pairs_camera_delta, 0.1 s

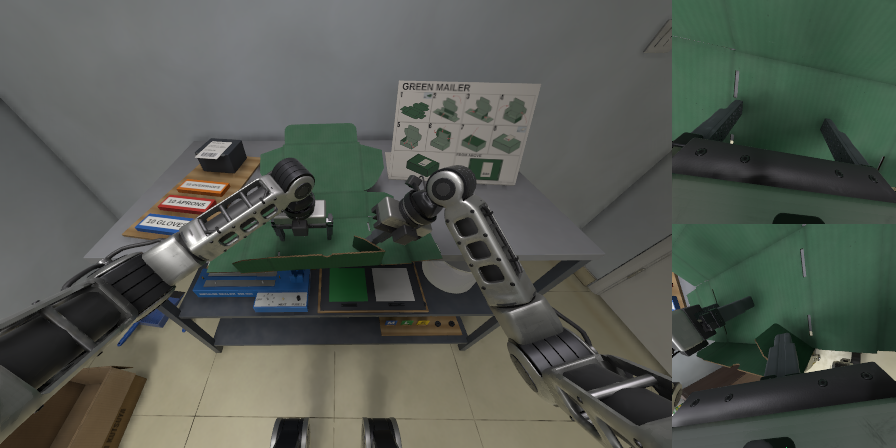R 82 38 513, -50 48 72, 86 26 43, 0. L -78 29 580, -1 52 85, 100 -2 2, 110. Base. Head 0 46. Camera 452, 0 -70 -72

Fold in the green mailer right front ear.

R: position x=-23 y=+21 z=-7 rotation rx=+0.0 ry=-0.1 rz=+0.1 | L: position x=+0 y=+10 z=+7 rotation rx=-0.8 ry=+0.3 rz=+0.3 grip=+1 | base forward=+0 left=+0 turn_left=+0.0 | head pan=+0.1 tilt=-0.1
